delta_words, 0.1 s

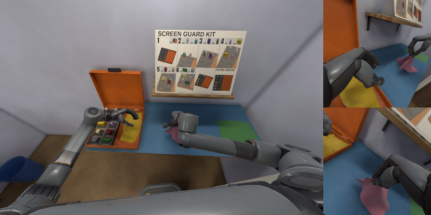R 72 558 336, -8 100 0, -1 0 100, 0, tips 16 37 125, 24 52 125, 6 51 126, -13 48 121. L -174 567 365, 69 66 -28, -40 4 -91, 40, tips 16 -18 124, 26 -75 124, 6 -75 125, -15 -75 121. Base. Head -5 50. Camera 718, 0 77 64, 100 0 0

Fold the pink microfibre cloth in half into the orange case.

R left 15 up 8 near 3 ccw 1t502513496i499494498m500495498r500500500 L right 16 down 6 near 5 tipnear 2 ccw 3 tipright 5 open 1t500500500i500500500m500500500r500500500 B500500500 E501500
